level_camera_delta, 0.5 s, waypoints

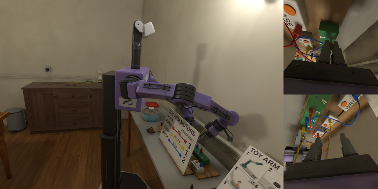R 390 494 803, -47 84 28, -51 1 -86, 50. L 401 586 942, 14 82 -56, 97 0 25, 11. Base. Camera 1442, 2 28 96, 100 -6 0

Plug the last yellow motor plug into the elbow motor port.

R500500500499500501500 L500511499500500500489 B500500500
